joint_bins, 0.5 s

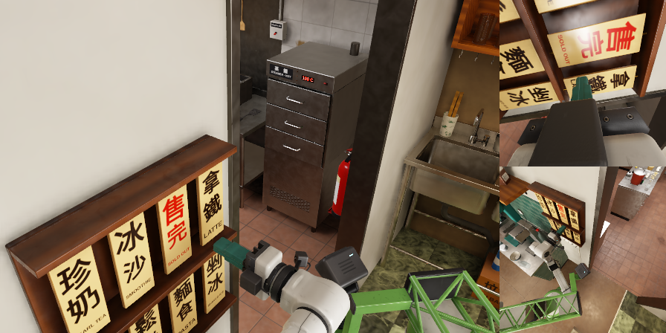R joints -110 93 0 86 -65 -87 -89, 391 499 1598, 70 71 5, -3 -3 100, 0. Torso joints 401. Camera -212 537 2175, 83 -12 -54, -14 -99 2

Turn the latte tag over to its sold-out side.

143 128 142 114 140 146 133 0 129
